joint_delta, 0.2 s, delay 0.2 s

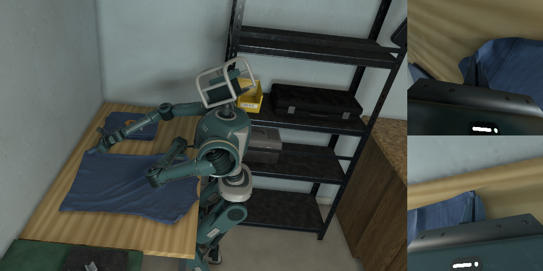R joints 75 13 -107 41 41 -26 -112, 760 -158 827, 80 4 -60, 5 -100 1, 3. L joints 60 -2 -98 105 47 -60 -68, 242 -207 829, 1 -56 -83, 0 83 -56, 4. Torso joints 385. Base. Camera 136 1354 2025, -1 -83 -55, -99 -5 9

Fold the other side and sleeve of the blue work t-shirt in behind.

R500520500508503510494497 L477484500468471548495498
